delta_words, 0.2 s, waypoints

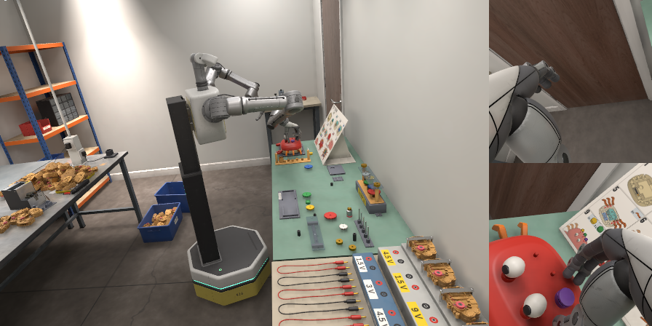R 226 714 2010, 0 100 0, 91 0 42, 49, tips 13 18 134, 26 83 135, 7 83 135, -11 43 71. L 89 634 2336, 0 100 0, -90 0 -44, 104, tips 6 38 115, 25 -142 112, 7 -143 113, -11 -143 109. Base. Camera 807, -6 38 92, 99 15 0

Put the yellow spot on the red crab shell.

R right 1 up 1 open 1t500499500i500500500m500500500r500500500 L right 0 tipaway 0t500501499i500500500m500500500r500500500 B500500500
